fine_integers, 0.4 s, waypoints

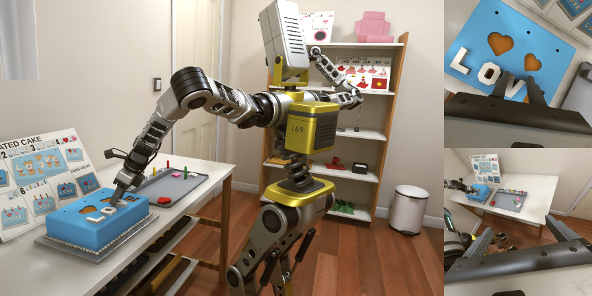R 303 -279 486, 40 67 -62, 83 -55 -5, 110. L 262 577 107, 35 33 -88, 69 -72 0, 37. Base. Camera -621 931 527, 71 -65 -26, -67 -74 4
30282,-27912,48610,-22007,-11539,-10236,11000,26228,57747,10734,-26740,-10732,-6808,3696,0,0,0

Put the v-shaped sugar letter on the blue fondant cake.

30288,-27906,48607,-22008,-11539,-10235,11000,26232,57749,10411,-26743,-10733,-6810,32,6,-4,-2
